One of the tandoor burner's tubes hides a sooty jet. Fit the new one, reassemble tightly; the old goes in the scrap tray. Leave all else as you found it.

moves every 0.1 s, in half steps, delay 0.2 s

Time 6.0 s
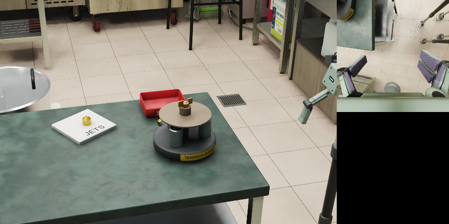C530 R595665532477597512593518532120e692641517

hold
B500498498
B502494493
B503488485
B505481477
B506475471
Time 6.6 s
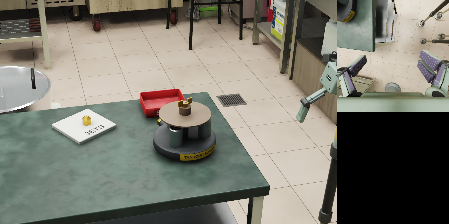C530 R593665534477597512593518531120e690641517

B508470465
B508465459
B509461454
B509458451
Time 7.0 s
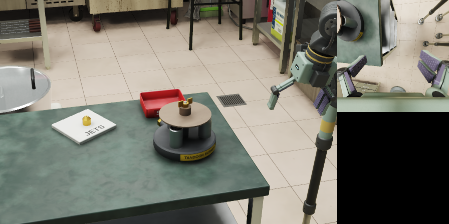C530 R577665550478597514596518523120e675641523

B510458450
B510458450
B510458449
B509459451
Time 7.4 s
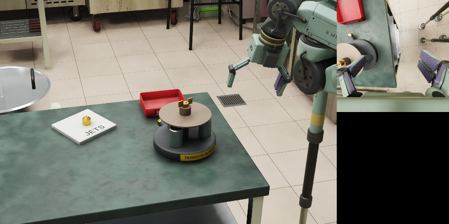C530 R556665578481597517598518508120e649641537

B509461453
B508464458
B508468463
B507473468
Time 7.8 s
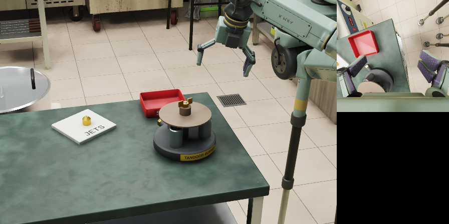C530 R539665609483597519598518494120e625641555

B505478473
B504485481
B502491489
hold
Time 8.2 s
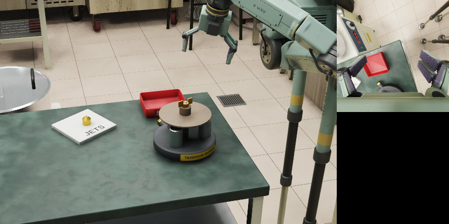C530 R531665629485597521597518486120e611641570

hold
hold
hold
hold
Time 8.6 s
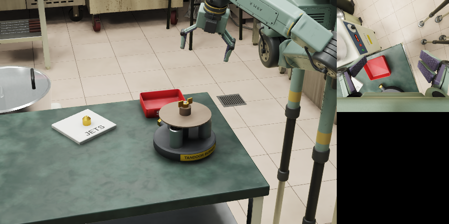C530 R530665632485597521597518485120e608641573

hold
R495494480498486498500
R493488461496470499500
R492486455494462499500
R492488457494462499500
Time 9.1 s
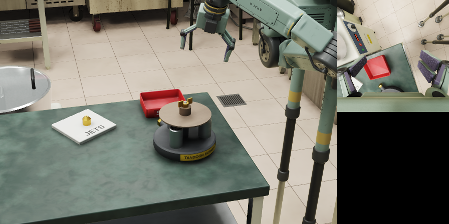C530 R530665630485597520598518488120e609641573

R491488459494462501500
R491488459494460503500e520484514
R493490463494460503500e509496505
R493490465494462503500e506496503
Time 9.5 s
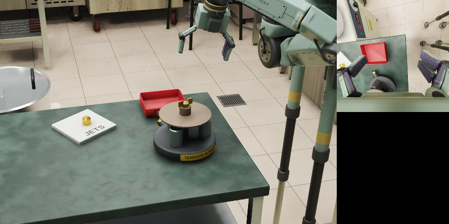C530 R528662621481597512597517514120e615636576

R494490467495462505500e500504498
R494490467497462504500e502504500
R494490469497462506500e504502501
R494490469497462506500e504498503
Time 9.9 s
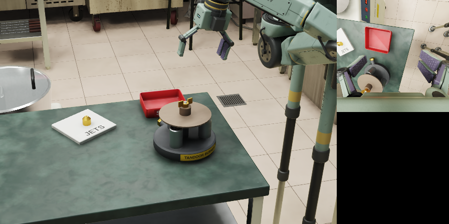C530 R526660613477597502589520540120e616635577

R494490469497460508500e502500502
R494492469497462508500e509496505
R494492471497464508500e509494505
R494492471497462510500e504498503
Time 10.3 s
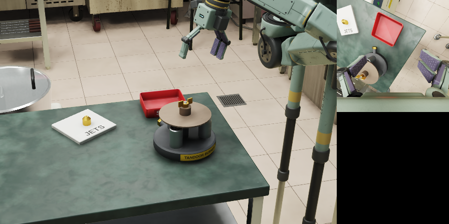C530 R525658607473596493573525564120e617636577

R494492471497462510500e502504500
R494492471500464512500e507498505
R494490471500464512500e508498503
R494490471500462514500e506500501
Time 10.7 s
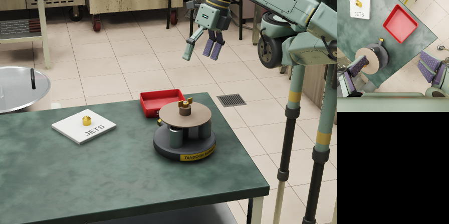C530 R523656600469594484551531580120e618635578

R494490471500462514500e502506498
R494492471500464516500e504506499
R494492471500466516500
R494490471500466516500
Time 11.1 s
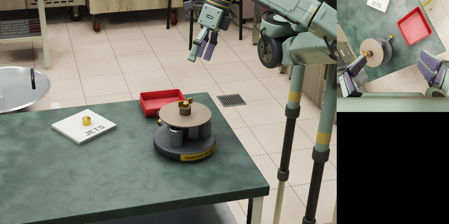C530 R522654594466591475524534591120e620635578

R494490469500466518500e509500505
R494490469503466520500e504508499
R494492471503466520500e499512494
R494490469503466520500e499512494
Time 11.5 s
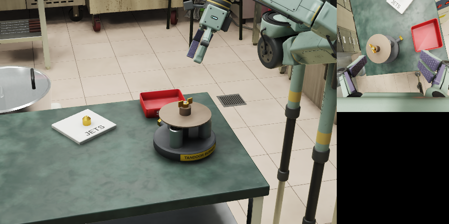C530 R521652588462586466496535594120e622635579

R494490469503468520500e504508497
R494490467503468522500
R494488467503468522500
R494490467503468522500
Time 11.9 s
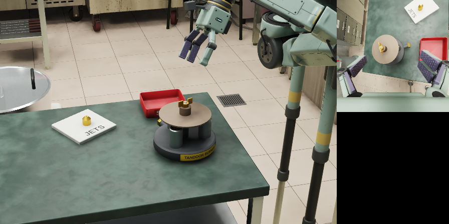C530 R519650581459582459469530590120e622637578

R493488463503468524500
R493488463503470526500
R493486461503470526500
R491488459503472526500
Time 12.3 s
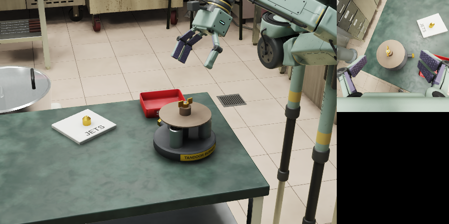C530 R518648574457576451444520581120e624637579

R492486457503474526500
R493488459503478524500
R496492472502486514500
hold
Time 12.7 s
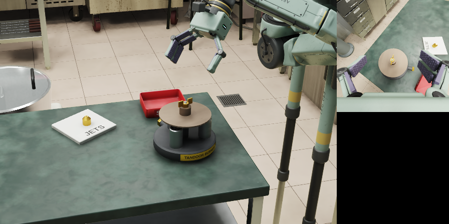C530 R516645565454569444427505568120e625638579

hold
hold
R498504500491522477460
R498510498482546454460
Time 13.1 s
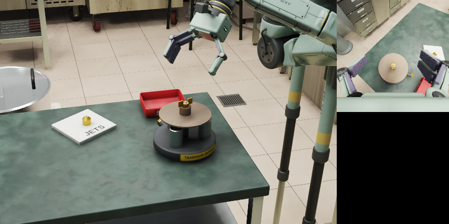C530 R515644562453567442422500563120e625639579

R498514498476566439460
R498514498475576433460
R498514500477582432460
R498516500480582436460
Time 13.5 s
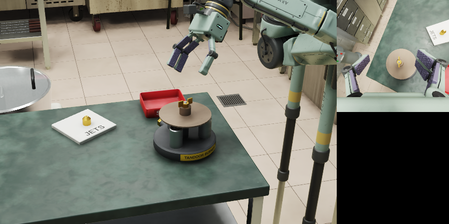C530 R515646561458575449454532583106e623637579

R498516498482586440460
R498514498482592440468
R498516498485592446500
R498516498487594447500
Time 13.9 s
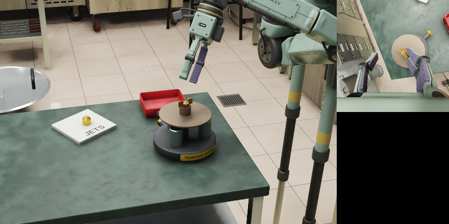C530 R515649561467585460528549582070e617636577

R498514498492596451500
R498514498494600452500
R498516500497600458500
R498516500499602462500e471496496
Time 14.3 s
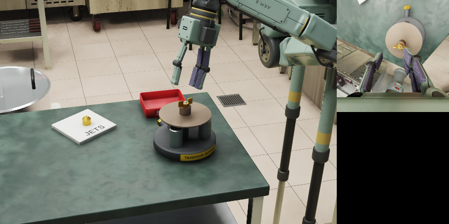C530 R514652561477593472587532537052e610637575

R498516498502604466500e471494498
R500512498504606469500e474484503
R498514498509608473500e469496498
R498514498509602477500e470492500
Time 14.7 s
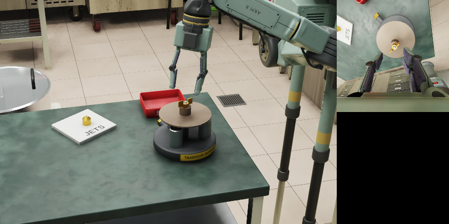C530 R514656561488598486594507466052e603637573

R498514500510592481500e472496500
R500510500510574487500e475502497
R500504500507546493500
R500502498
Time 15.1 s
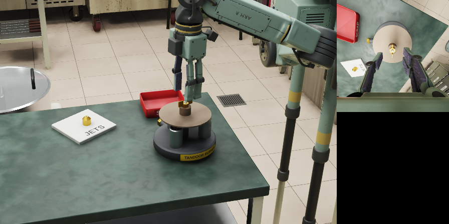C530 R514658560498600498550499414052e597636573

R500500500
R500500500500500500500
hold
hold
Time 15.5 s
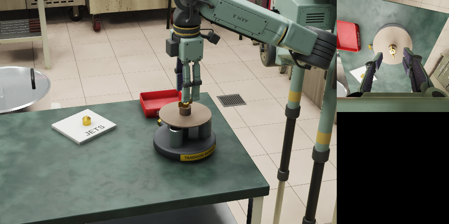C530 R514659560500600500538500408052e595637573

R500514502500504500500
R501530504500508500500
R500538502
R500536502
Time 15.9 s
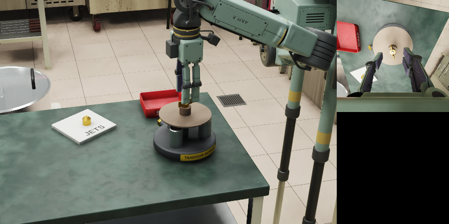C530 R514661561500600500536500407052e595637572

R500522500
hold
R502500500
hold
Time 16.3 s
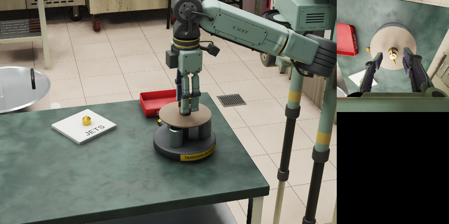C530 R514667561500600500535500406052e596641571

R500500500500500500460
R500500500500500500460
R500500500500500500460
R500500500500500500460
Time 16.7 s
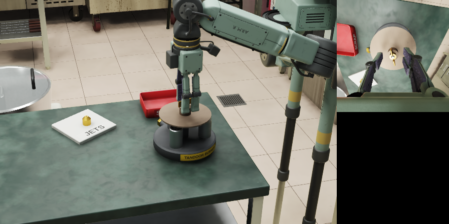C530 R514667561500600500535500406047e596641571

R500500500500500500460
hold
hold
hold
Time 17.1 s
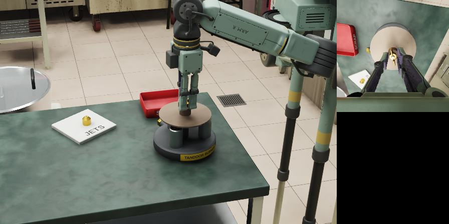C530 R514667561500600500535500406018e596641571

hold
hold
hold
hold
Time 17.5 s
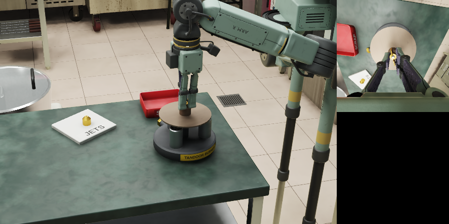C530 R514667561500600501535501406014e596641571

R500500500500482500500
R500500498500458500500
R500500498500426500500
R500500500500404500500
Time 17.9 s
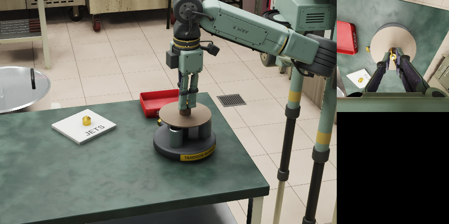C530 R514667561500600501543501410014e597641571

R500500500500394498500
R500500500500392498500e503484508
R500500500500388500500e500496502
R500500500500390500500e500498502
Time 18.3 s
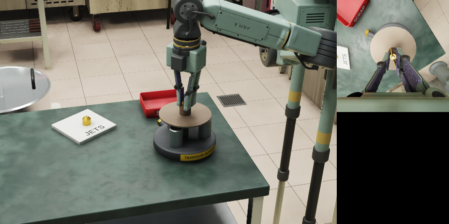C530 R514667561500600500590500457014e598637573

R500500500500390500500e500500500
R500500500500390500500e498502498
R500500500500390500500e498502498
R500500500500388500500e498500500
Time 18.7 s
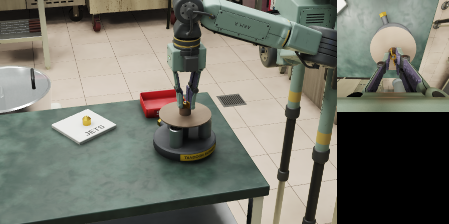C530 R514667561500600500594500535014e598636573

R498500500500390500500e498500500
R498500500500388500500e498498500
R498500500502390500500e498500498
R498500500502388500500e498498500
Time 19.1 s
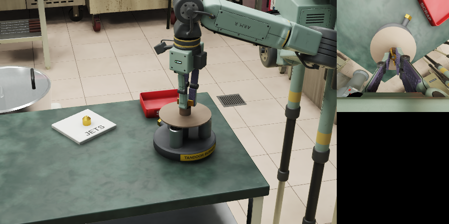C530 R514667561500600500541501591014e598636573

R498500500500388500500e498498500
R498500500500390500500e498500500
R498500500500388500500e498500500
R498500500500388500500e498500500
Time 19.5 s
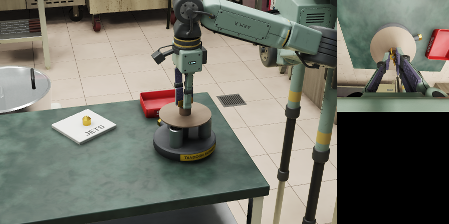C530 R514667561500600500463500593014e598636573

R496500501500388500500e498500500
R496500501500390500500e498502498
R498500498500388500500e498498500
R498500498500388500500e498498500
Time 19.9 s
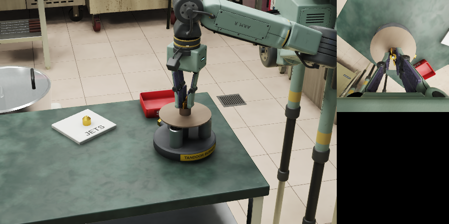C530 R514667561500600500408500538014e598636573

R498500498500388500500e498500500
R498500498500388500500e496504499
R498500498500388500500e496502499
R498500498500388500500e498502498
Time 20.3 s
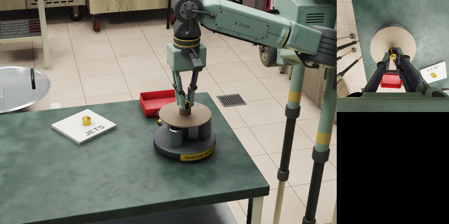C530 R514667561500600500408500460014e598636573

R498500498500388500500e498498500
R498500498500396500500e500496502
R500500498500432500500
hold
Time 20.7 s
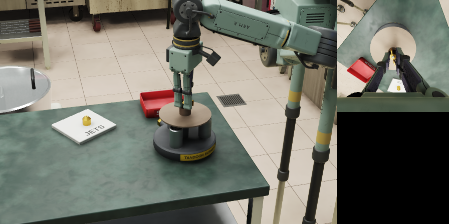C530 R514667561500600500464500407014e598636573

R500500498500494500500
hold
hold
R500500498500502500538
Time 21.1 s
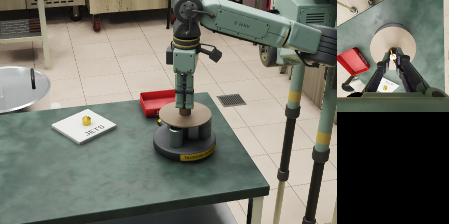C530 R514666561500600500484500401014e598635573

hold
hold
hold
hold
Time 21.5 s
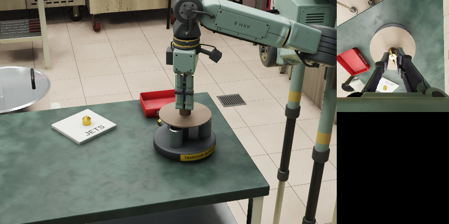C530 R514667561500600500484500401023e598635573

hold
hold
hold
hold
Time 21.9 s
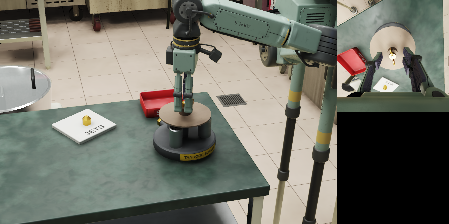C530 R514667561500600500483500401052e598635573

hold
R500500500500542500500
R500500500500586500500e497508496
R500502500500606500500e498506498
R500500500500610500500
R500500500500610500500e497508496
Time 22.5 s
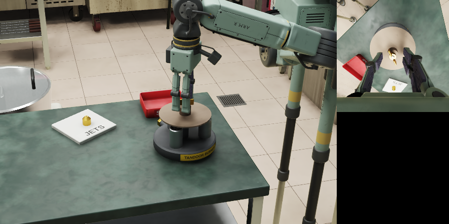C530 R514666561500600500456500410052e598636573

R498500500500608500500e502500500
R500500500500606500500
R500500500500606500500e500496502
R500500500500606500500
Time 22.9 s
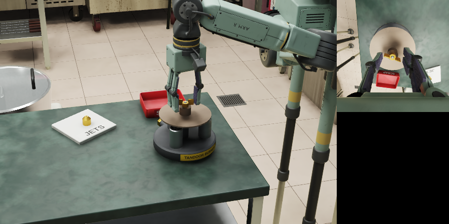C530 R514667561500600500405500469052e598637572

R500498500500608500500e498498500
R500500500500608500500e500500500
R500502500500608500500e502502500
R500500500500606500500e502498502
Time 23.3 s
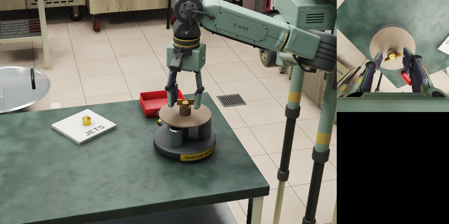C530 R514666561500600500411500545052e597638572

R500500500500610500500
R500500500500608500500e502496502
R500500500500606500500e504498501
R500500500500608500500e498502498
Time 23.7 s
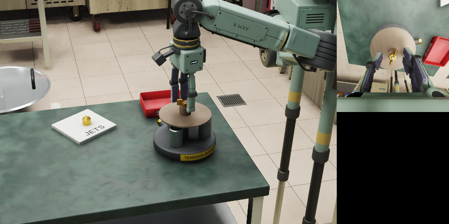C530 R514667561500600500478500597052e597638572

R500500500500608500500e502500500
R500500500500608500500
R500500500500608500500e502498502
R500502500500610500500e500498502
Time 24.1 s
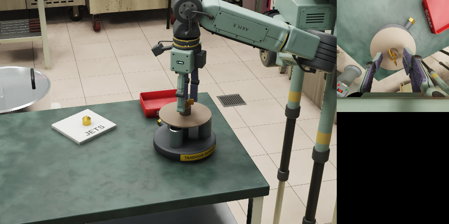C530 R514667561500600500544500590052e597638572

R500500500500608500500e503494504
R500498500500608500500e504498501
R500498500500608500500e500502498
R500500500500610500500e502498502
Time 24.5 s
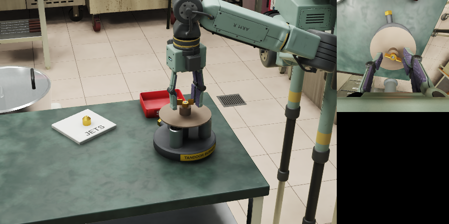C530 R514667561500600500594500533052e597638572

R500502500500608500500
R500500500500610500500e500500500
R500500500500598500500e500494502
R500500500500564500500
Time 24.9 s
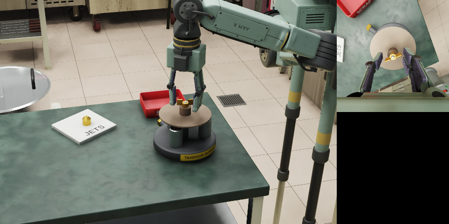C530 R514667561500600500590500456052e597638572

R500500500500524500500
hold
hold
R500500500500500500460
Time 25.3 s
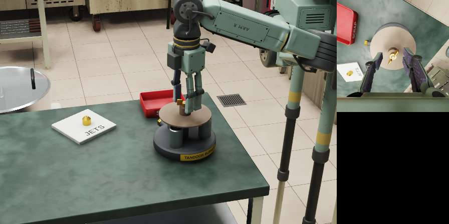C530 R514667561500600500559500420052e597638572

R500500500500500500460
R500500500500500500460
R500500500500500500460
R500500500500500500460
hold
